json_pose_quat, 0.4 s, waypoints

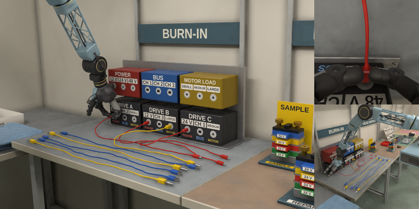R 869 309 898, 35 14 -93, -19 98 7, 5, tips 0 -16 157, 30 122 159, 0 13 159, -30 127 155. Camera -127 -1266 1330, 62 76 -20, 77 -63 -3
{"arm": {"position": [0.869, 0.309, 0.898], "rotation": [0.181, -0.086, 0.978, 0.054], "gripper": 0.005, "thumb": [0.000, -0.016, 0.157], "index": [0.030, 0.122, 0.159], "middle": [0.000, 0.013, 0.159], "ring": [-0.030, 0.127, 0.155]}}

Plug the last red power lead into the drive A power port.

{"arm": {"position": [0.882, 0.312, 0.898], "rotation": [0.184, -0.086, 0.978, 0.054], "gripper": 0.000, "thumb": [0.000, 0.002, 0.147], "index": [0.030, 0.122, 0.158], "middle": [0.000, -0.015, 0.140], "ring": [-0.030, 0.126, 0.156]}}
